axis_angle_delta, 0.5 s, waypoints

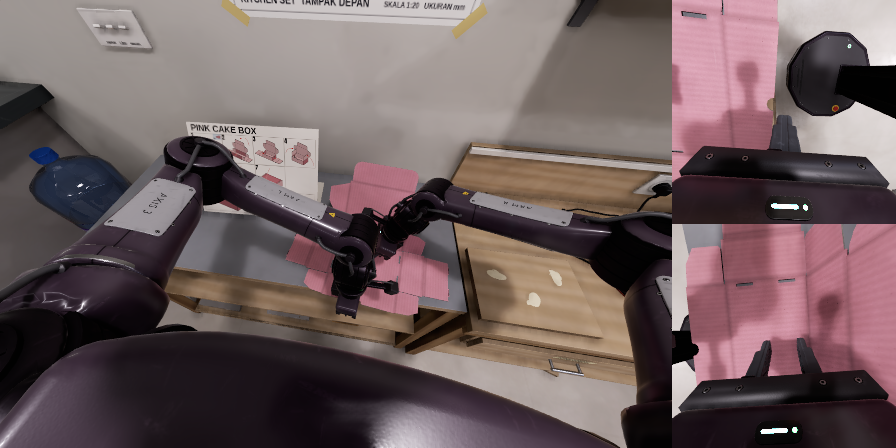R 482 -13 39, 2 36 -93, 100 -4 0, 36. L 308 18 36, -4 -4 -100, -100 4 4, 0. Base. Head 13 54. Camera 127 16 656, 57 13 -82, 22 -98 0

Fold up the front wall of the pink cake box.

right position: 0.0 -0.1 -0.1
left position: 0.0 -0.1 -0.1; rotation: 0.08 -0.32 0.94 0.1
base: 0.0 0.0 0.0
